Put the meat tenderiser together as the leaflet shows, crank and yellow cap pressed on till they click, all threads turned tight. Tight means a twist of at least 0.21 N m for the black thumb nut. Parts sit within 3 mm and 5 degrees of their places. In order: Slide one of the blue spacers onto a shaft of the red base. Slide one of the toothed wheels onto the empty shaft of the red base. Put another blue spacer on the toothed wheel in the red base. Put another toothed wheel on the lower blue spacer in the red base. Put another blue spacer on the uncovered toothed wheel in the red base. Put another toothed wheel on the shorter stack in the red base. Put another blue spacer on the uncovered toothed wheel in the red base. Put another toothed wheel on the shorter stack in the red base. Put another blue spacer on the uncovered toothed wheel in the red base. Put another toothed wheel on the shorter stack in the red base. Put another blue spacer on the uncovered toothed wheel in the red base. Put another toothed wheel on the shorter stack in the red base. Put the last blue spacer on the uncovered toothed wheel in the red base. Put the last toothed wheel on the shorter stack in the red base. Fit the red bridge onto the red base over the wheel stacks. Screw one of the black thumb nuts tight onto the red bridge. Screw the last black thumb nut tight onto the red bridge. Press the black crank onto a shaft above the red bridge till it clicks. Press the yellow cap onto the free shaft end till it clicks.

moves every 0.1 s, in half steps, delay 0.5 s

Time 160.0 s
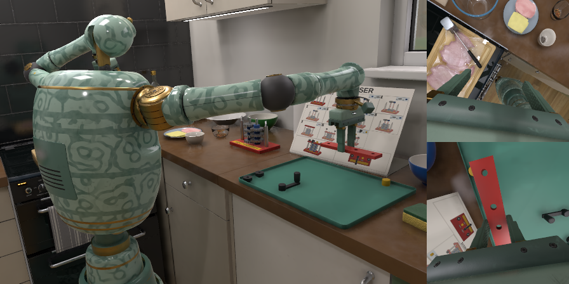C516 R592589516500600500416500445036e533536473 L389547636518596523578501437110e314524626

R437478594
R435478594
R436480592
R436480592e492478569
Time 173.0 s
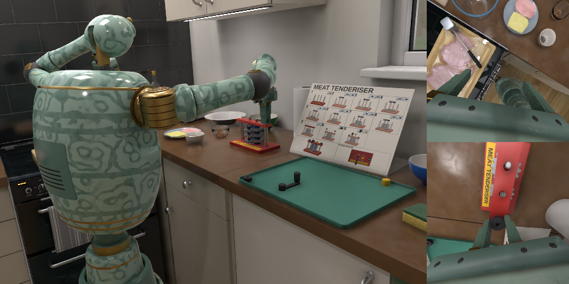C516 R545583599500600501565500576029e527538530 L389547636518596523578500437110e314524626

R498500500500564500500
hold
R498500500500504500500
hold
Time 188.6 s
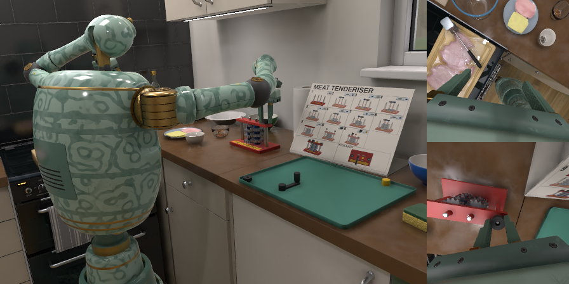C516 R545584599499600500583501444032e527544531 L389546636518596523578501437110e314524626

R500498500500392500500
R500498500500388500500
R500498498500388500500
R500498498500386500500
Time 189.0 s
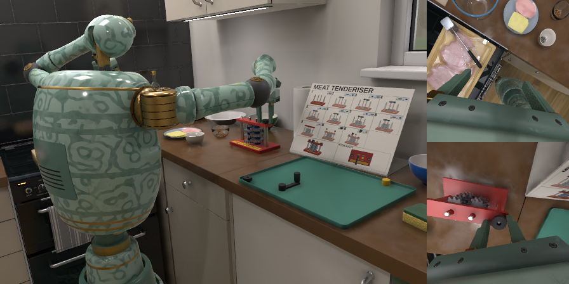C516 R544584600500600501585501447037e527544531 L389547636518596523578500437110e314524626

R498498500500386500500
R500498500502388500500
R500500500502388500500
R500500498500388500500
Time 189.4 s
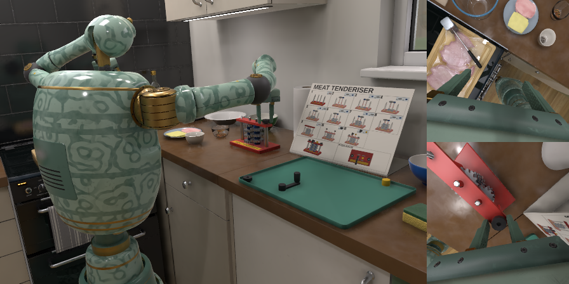C516 R544584600499600501599501517037e528541530 L389547637518596523578500437110e314524626

R500498498500388500500
R498498500500388500500
R500498500502388500500
R500498498502388500500
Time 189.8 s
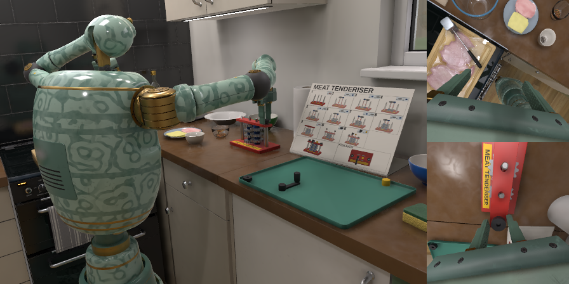C516 R544584600499600501553500585037e528538530 L389547637518596523578500437110e314524626

R500498498500388500500
R500498500500388500500
R500500500500386500500
R500500498502386500500
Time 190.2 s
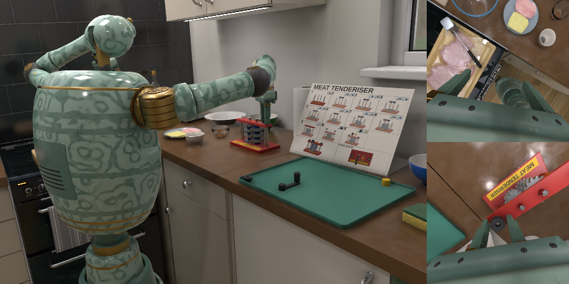C516 R544584600499600501473499596037e527535530 L389547636518596523578500437110e314524626

R500498498502388500500
R500498498500388500500
R498498500500388500500
R500498500500388500500
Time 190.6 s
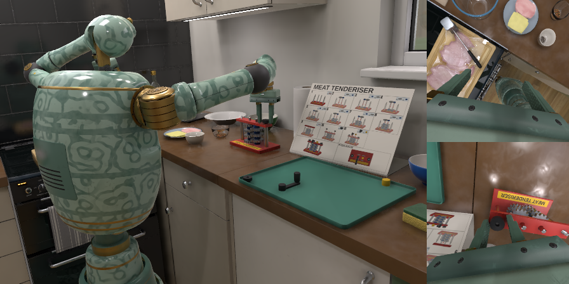C516 R544584600499600501410499545037e527533530 L389547636518596523578500437110e314524626

R500500500500388500500
R500500500500394500500
R500498498500434500500
R500498498500476500500
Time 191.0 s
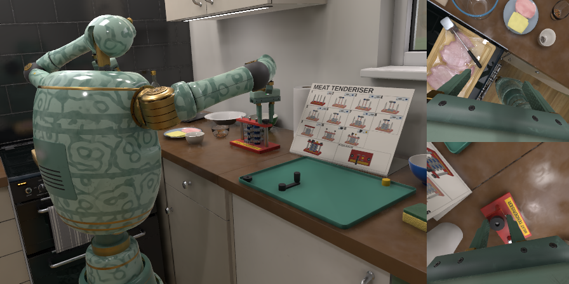C516 R544584599499600501407500463037e527531529 L389546636518596523578501437110e314524626

hold
hold
hold
hold
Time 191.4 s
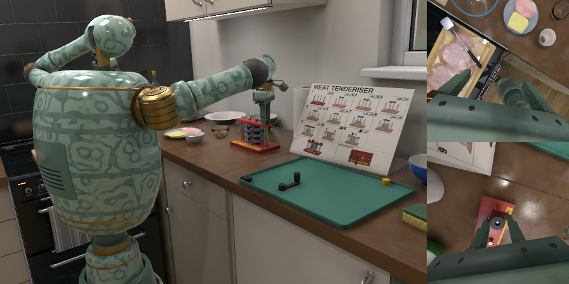C516 R544584600499600500463500407037e526529530 L389547636518596523578500437110e314524626

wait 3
R500498498502500500485
hold
R502498498500500500500
R500498498
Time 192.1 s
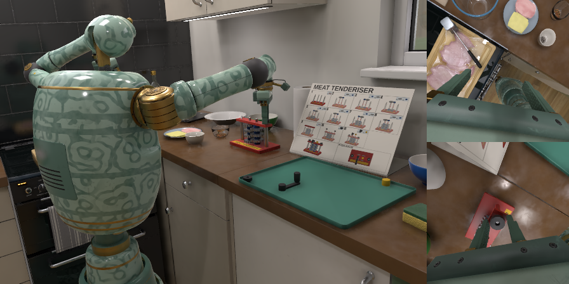C516 R544584600499600500473500404037e526529530 L389547636518596523578500437110e314524626

R500498498500524500500e502508502
R500498498500564500500
R500498498500594500490
R500498498500602500500
R500498498500604500500
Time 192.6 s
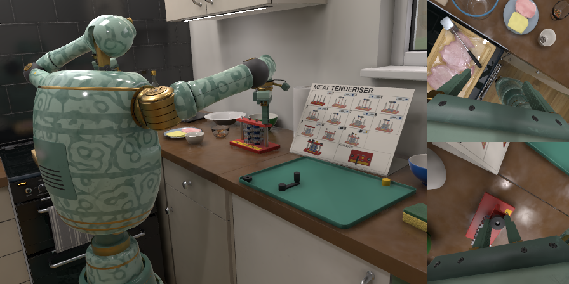C516 R544584600499600501474501404029e526529529 L389547637518596523578500437110e314524626

R500498496500604500500
R500498496500604502500
R498498496500604502500
R498498496500604502500
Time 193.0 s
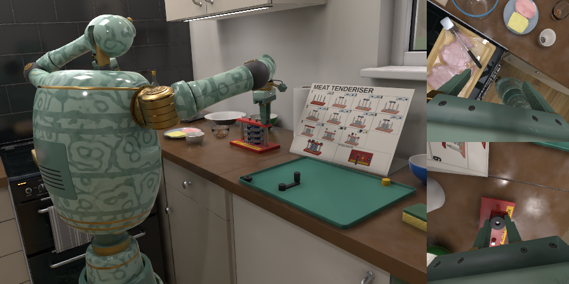C516 R544584600500600501437501422029e527530529 L389547637518596523578500437110e314524626

R498498496498606502500
R496498496498606502500
R496498496500604502500
R496498496500602502500
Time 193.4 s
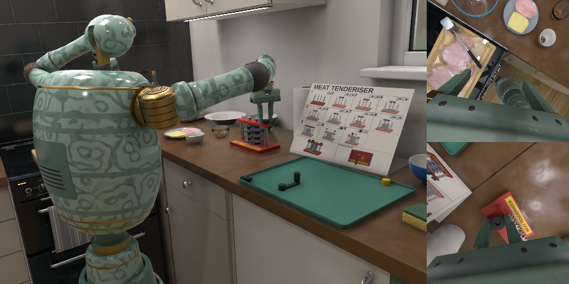C516 R545584600500600501401500487029e527532529 L389547637518596523578500437110e314524626

R496498496500604502500
R496498496500606502500e502516504
R494498499500604502500
R494498499500604502500
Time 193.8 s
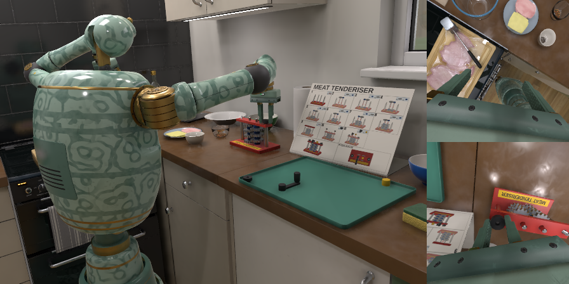C516 R545584600500600501421499561029e527533529 L389547637518596523578500437110e314524626

R494498499500604502500
R494498499500604502500
R494498501502604502500
R494498501502602500500
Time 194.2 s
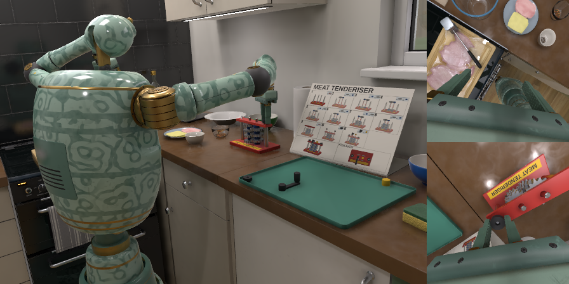C516 R545584600500600501485499599029e527535529 L389547637518596523578500437110e314524626

R494498501500604500500
R496498500500604500500
R496498500500602500500
R496498500500604500500
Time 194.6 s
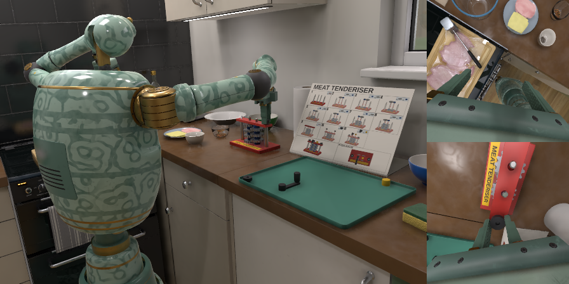C516 R545584599500600500559500581029e527538530 L389547637518596523578501437110e314524626

R496500502500604500500
R496500502500580500500
R498498502500538500500
R498498500500510500500
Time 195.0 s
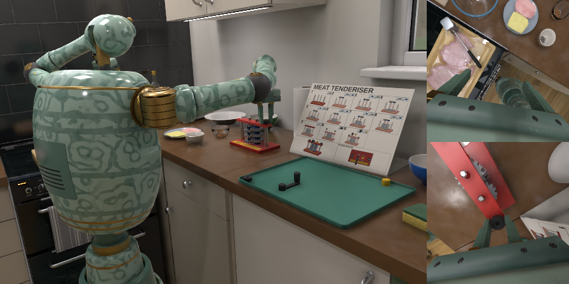C516 R545584599500600500599500517029e528540530 L389547636518596523578501437110e314524626

hold
hold
R498498502500498500510
R498498502500498500508
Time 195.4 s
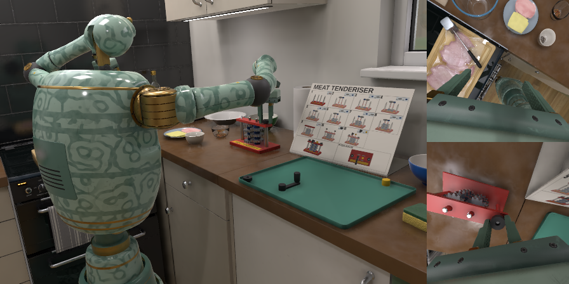C516 R545584599499600501586501449029e527543530 L389546636518596523578501437110e314524626

R498500500500500500500
R500500498
R500500498500474500500
R500498498500430500500
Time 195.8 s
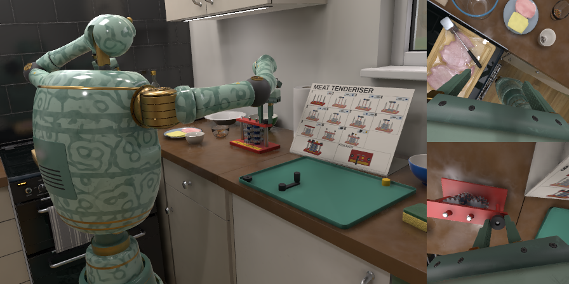C516 R545584599499600501583501444029e527543530 L389547636518596523578501437110e314524626

R500498498502400500500
R500498500502390500500e502494496
R500500498500388500500
R500500500500386500500
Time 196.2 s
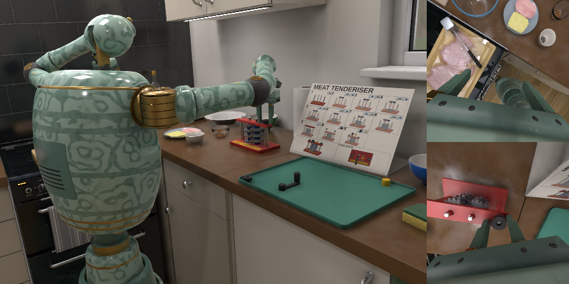C516 R544584600499600501583501445037e527543531 L389547637518596523578500437110e314524626

R500498500500388500500
R498498498500388500500
R498498498502388500500
R500498500502388500500
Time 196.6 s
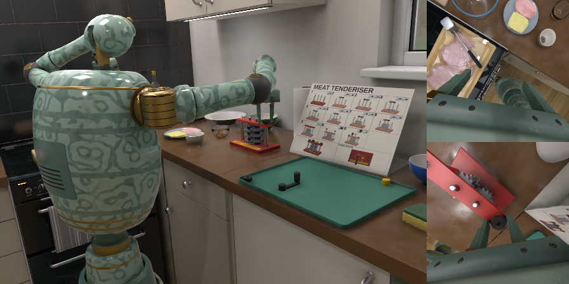C516 R545584599499600501600501506037e528541530 L389547636518596523578500437110e314524626

R500498500500388500500
R500498500500388500500
R500500498502388500500
R500498498502386500500
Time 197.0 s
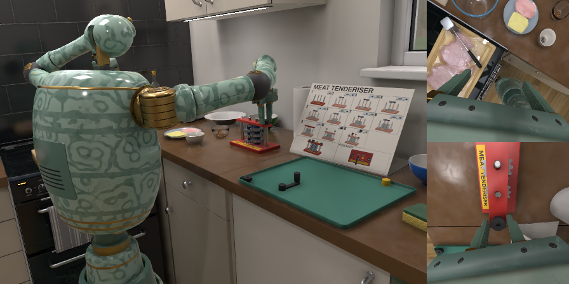C516 R544584599499600500562500578037e527538530 L389547636518596523578500437110e314524626

R500498498500386498500
R500498500500388498500
R500498500500388500500
R500500498500388502500
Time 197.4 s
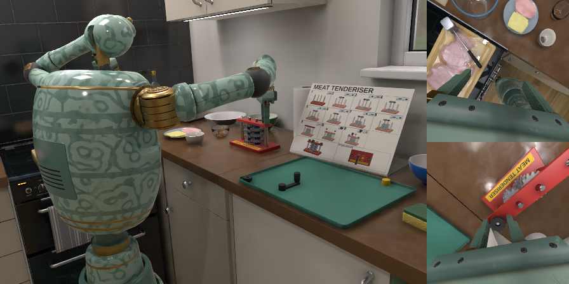C516 R544584600499600500484499599037e527535530 L389547637518596523578500437110e314524626

R500500498500388500500
R500498500502388500500
R498498500500388500500
R500500500500388500500
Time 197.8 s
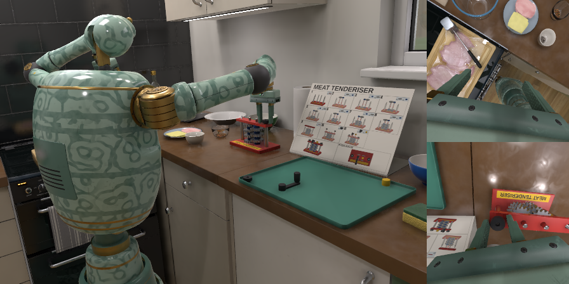C516 R545584599500600501416500554037e527533529 L389547636518596523578500437110e314524626

R500498500500386500500
R500498498500388500500
R500498498500414500500
R500500498500458500500
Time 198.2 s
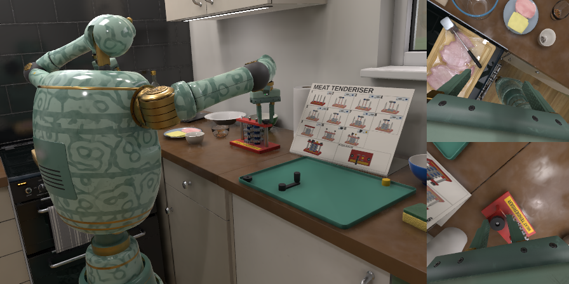C516 R544584599499600501404500473037e527531529 L389547636518596523578500437110e314524626

hold
hold
hold
R500498500500500500481
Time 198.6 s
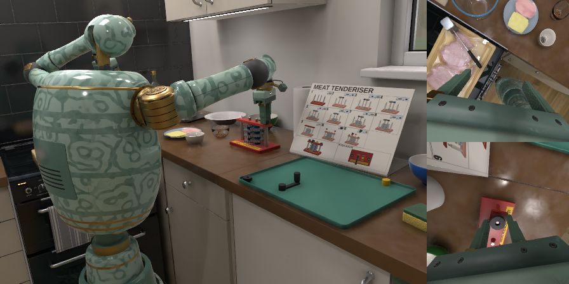C516 R544584600500600501456500410037e526529530 L389547637518596523578500437110e314524626

hold
hold
hold
R498500498500524500500
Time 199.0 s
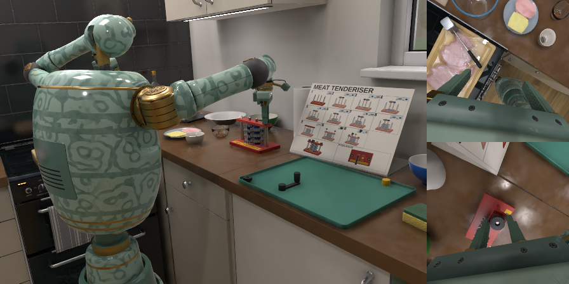C516 R545584599500600501473501404037e526529529 L389547636518596523578500437110e314524626

R498500498500568502500e504512498
R498500498500600502500
R498500498500612500500
R498500498500614500500
R498500498500612500500
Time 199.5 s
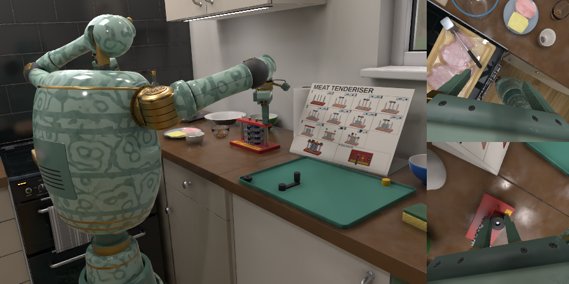C516 R545584600500600501473501404028e526529530 L389547636518596523578500437110e314524626

R498500498500610500500
R498500498500612500500
R498500498500612500500
R498500498500610502500
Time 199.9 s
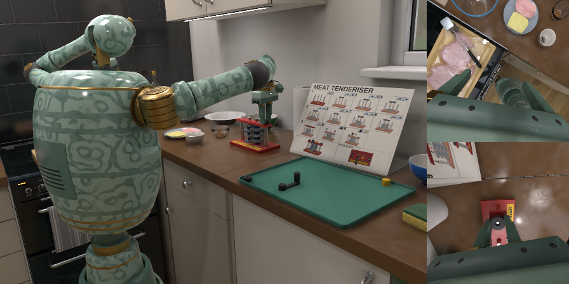C516 R545584600500600501421500438028e527531529 L389547637518596523578500437110e314524626

R498500498500612502500
R496500498500612502500
R496500498500610500500
R496500498500610502500
